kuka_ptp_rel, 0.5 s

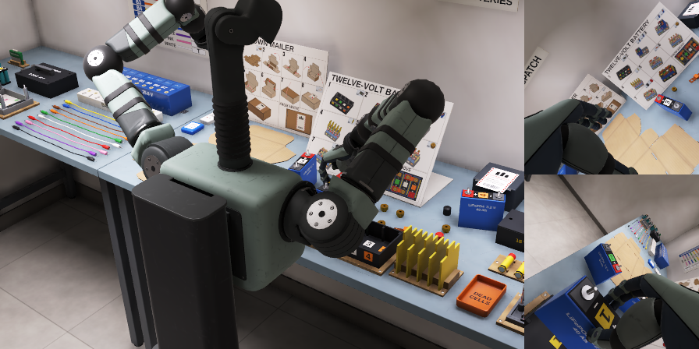R joints 128 11 42 100 3 -26 -75, 455 42 171, 0 1 -100, 0 100 1, 34, tips 13 16 105, 19 62 106, 5 62 106, -9 35 48. L joints 170 60 50 103 84 -19 -53, 434 359 401, 0 0 -100, -100 0 0, 81, tips 13 10 103, 18 -89 104, 3 -89 105, -11 -90 102. Torso joints 740. Base. Camera -819 -830 1087, 65 57 -50, 63 -77 -6

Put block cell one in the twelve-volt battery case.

R: PTP_REL {A1 -1.33, A2 -0.26, A3 -0.80, A4 0.36, A5 -0.58, A6 1.59, A7 -0.88}
R: GRIP(19.3)
R: SET_ring({ring_x 0.0, ring_y 1.0, ring_z -1.2})
L: PTP_REL {A1 0.19, A2 0.04, A3 0.09, A4 0.26, A5 0.14, A6 -0.03, A7 0.18}
